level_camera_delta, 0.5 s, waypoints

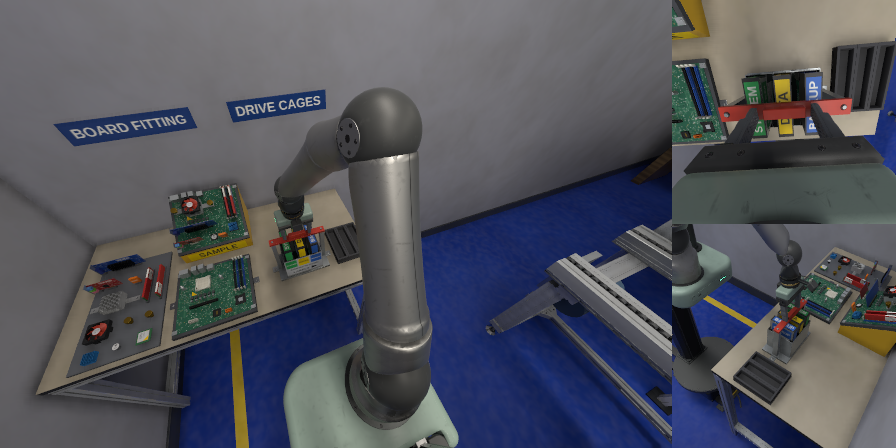R -136 598 496, -6 99 15, 93 0 36, 76. Camera 783, 0 74 67, 100 0 0

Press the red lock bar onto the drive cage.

R502465498500500500500
